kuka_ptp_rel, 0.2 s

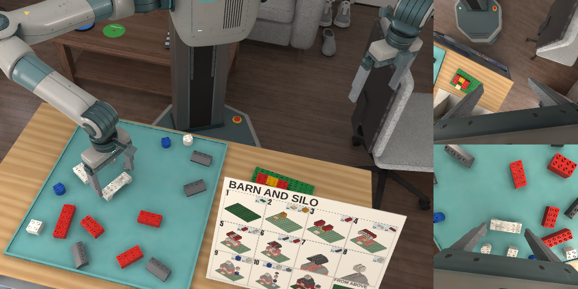R joints 104 66 -116 113 -90 76 10, 525 -410 56, 0 0 -100, 58 -81 0, 109. L joints 114 55 -93 106 108 -102 61, 549 329 288, 0 0 -100, -15 99 0, 128. Torso joints 616. Base. Camera 1213 -349 1064, -58 20 -79, 26 96 6

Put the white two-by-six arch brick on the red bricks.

R: PTP_REL {A1 -1.09, A2 -0.11, A3 -0.27, A4 -0.33, A5 -0.78, A6 -1.03, A7 -0.05}
